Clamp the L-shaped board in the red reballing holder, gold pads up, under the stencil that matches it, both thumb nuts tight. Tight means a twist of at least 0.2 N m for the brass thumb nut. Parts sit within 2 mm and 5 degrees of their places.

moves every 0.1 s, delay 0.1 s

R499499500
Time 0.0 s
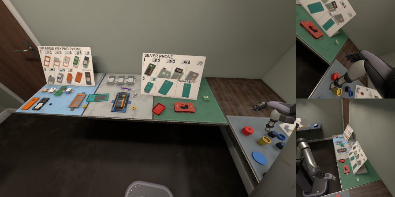C547 R615595310500600500516500599080t513490603i518589604m503590605r489590602e552517265

B504499501
B513496505
B527492510
B541489514
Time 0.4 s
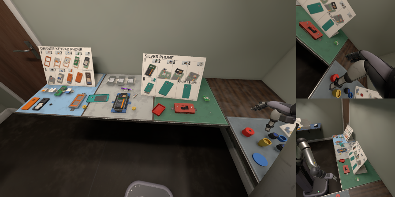C547 R615594311500600501516499599080t513490603i518589604m503590605r489590602e553517267

B552486518
B559484521
B563483523
B563483522
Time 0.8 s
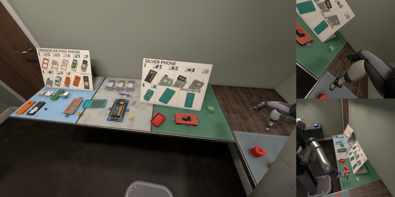C547 R615595310500600500516500599080t513490603i518589604m503590605r489590602e552517265

B560484521
B553486519
B544489516
B531492512
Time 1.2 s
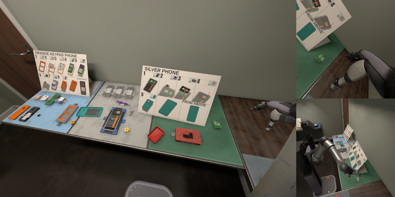C547 R614595310499600500516500599080t513490603i518589604m503590605r489590602e551517264

B517495506
hold
hold
hold
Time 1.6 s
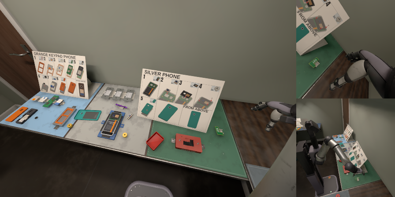C547 R615595310500600500516500599080t513490603i518589604m503590605r489590602e551517265

hold
hold
hold
hold
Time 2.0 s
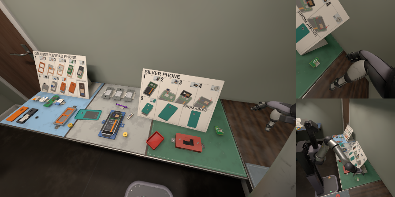C547 R615595310500600500516500599080t513490603i518589604m503590605r489590602e552517265

hold
Rm500499500
Ri498500500m500487500r500493501
Ri497500500m500460488r500468497
Ri496500500m501453471r501447476
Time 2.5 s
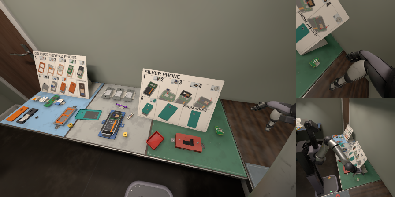C547 R615595310500600500516500599080t513490603i517589604m503583605r489586603e552517265

Rm502463460r502453458
Ri498500500m502483468r502474460
Rr501494477
Rr501499492
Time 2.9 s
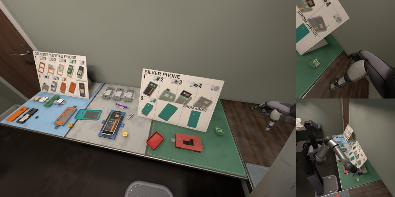C547 R615595310500600500516500599061t513490603i513589604m505538566r491533563e552517265

Rm500499498r500500495
R498502501500496500500t500508501i499492501m500500499
R496506502500490500500t500511498i499489497r500501497
R494513505500480500500t500512495i500489495
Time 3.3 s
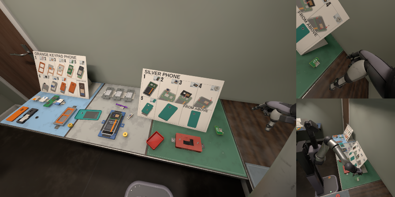C547 R615595310500600500514500599055t513493604i513584605m505537563r492533556e553517265

R492520508501470500500t500512488i500488486
R489526511501461500500t500510488i501489489
R488531512501455500500t501511491i501490492
R486533513501451500500t501511496i501491498e541526509
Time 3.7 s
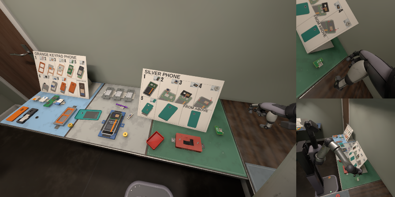C547 R612601313500600500484500599031t513508593i513568592m505537562r492534555e562521266

R486534513501449500500t500505499i500496499m500500499r500500499e539530512
R486534513501449501500i500498500m500499500r500499500
R486534513501449501500t500502500i500498500m500499500r500500501
R486534513501449501500m500500501r500500501
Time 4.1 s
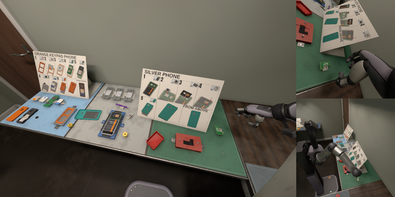C547 R608612317499600501436499577021t513515591i514562591m505536562r492534555e573530271

R486535513501449501500
R487536512501453501500t500505498i501493498m500501499r500500499
R489538510501460501500t500501500i500500501m500500499
R492535507500471501500i500501501
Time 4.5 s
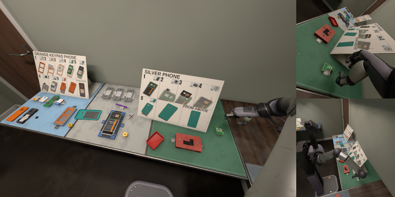C547 R604623321498600501406498534015t514519590i514558591m505537562r492534555e577544279

R495530504500482500500
R497522502t500499500i500502500m500500501r500500501
R498515500
R498509500e504506500
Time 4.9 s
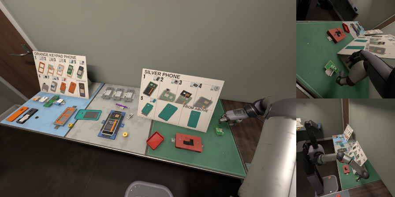C547 R603632322497600500401497514017t514519591i514561592m505536562r492534555e578552282

hold
hold
hold
hold
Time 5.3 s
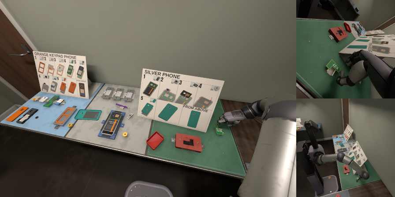C547 R603634323498600500401498514018t514518590i514561592m505537563r492534556e579553282

hold
hold
hold
R499498498
R498498498
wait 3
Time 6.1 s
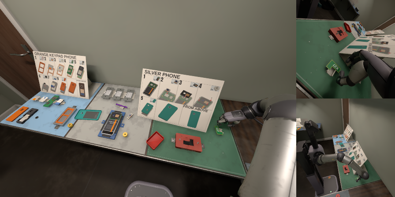C547 R603634322498600500401498514018t514518590i514561592m505537563r492534556e579552282

hold
R497505501
R494511502
R490521504
R488527505
